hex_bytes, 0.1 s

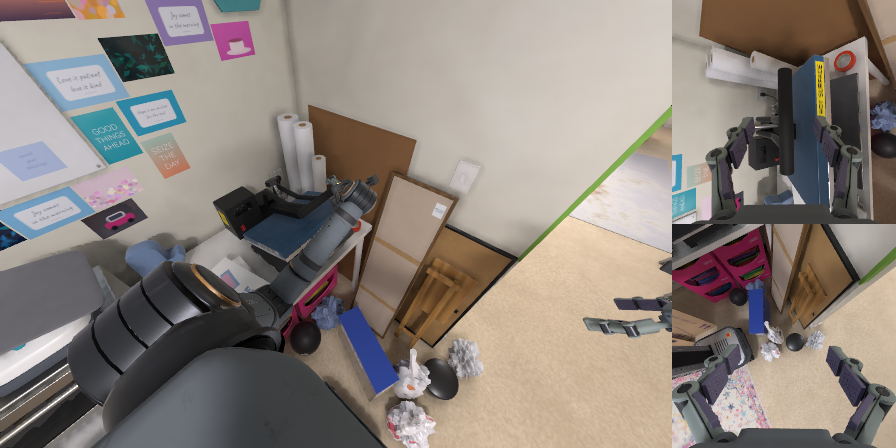R 556 469 189, -25 87 43, 92 7 38, 106. L 1 461 579, -23 57 79, 49 77 -42, 78. Camera 873, 0 72 69, 100 0 0

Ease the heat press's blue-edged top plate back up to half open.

800800800800800800001800800800800800800444
